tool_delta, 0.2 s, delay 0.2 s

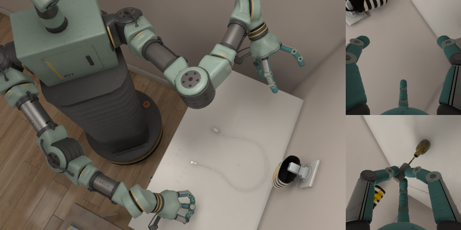R 43 986 -3, 67 73 -7, -27 33 90, 16, tips 0 -18 146, 10 6 144, -16 9 147. L 330 781 400, 54 63 -57, -44 78 45, 134, tips 0 75 147, 65 -38 146, -65 -37 147. Camera 1111, -1 95 32, 100 1 0

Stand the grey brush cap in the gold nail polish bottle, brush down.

R506503509500500502485t500504498i500500500m504495497 L500500500500500500499t500500500i500500500m501500500
